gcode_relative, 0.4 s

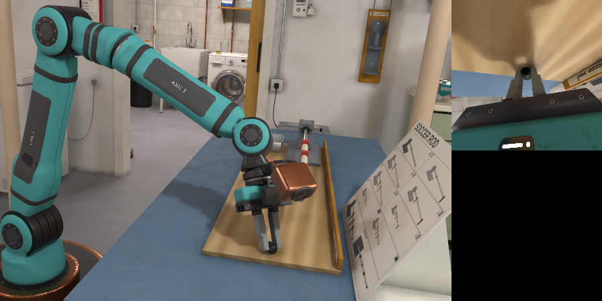R 795 -195 830, 31 -39 -87, 78 63 0, 18. Camera 880 -1003 1264, -22 93 -29, 97 25 6

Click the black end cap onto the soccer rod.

G91 G1 X2.0 Y1.4 Z11.1 A0.1 B-0.3 C-1.0 S0.0
